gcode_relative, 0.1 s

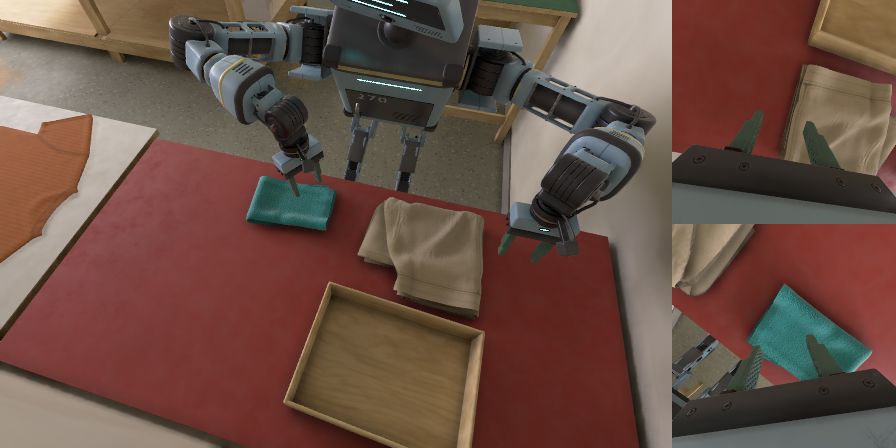R 467 -145 119, 6 16 -99, 80 -59 -5, 60. L 563 361 174, 14 1 -99, 0 -100 -1, 57. Base. Camera 988 77 833, -51 -14 -85, -26 96 0

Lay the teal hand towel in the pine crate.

T1 G91 G1 X0.3 Y-9.1 Z2.0 A-0.3 B0.0 C-3.0 S60.1
